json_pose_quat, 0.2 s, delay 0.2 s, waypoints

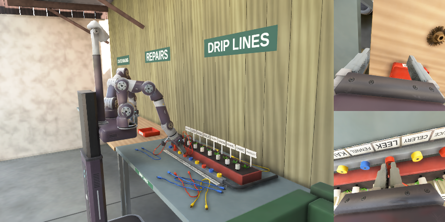R 412 -285 74, 50 -2 -86, 3 100 -1, 11. L 323 433 155, 0 0 -100, 0 100 0, 94. Base. Camera -421 -1693 636, 45 88 -17, 89 -46 -4
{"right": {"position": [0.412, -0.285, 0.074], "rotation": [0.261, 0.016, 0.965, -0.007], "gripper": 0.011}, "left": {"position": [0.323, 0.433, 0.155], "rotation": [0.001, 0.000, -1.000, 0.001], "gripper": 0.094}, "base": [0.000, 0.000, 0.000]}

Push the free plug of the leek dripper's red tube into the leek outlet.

{"right": {"position": [0.417, -0.283, 0.073], "rotation": [0.274, 0.017, 0.962, -0.001], "gripper": 0.000}, "left": {"position": [0.322, 0.434, 0.155], "rotation": [0.001, 0.000, -1.000, 0.000]}}
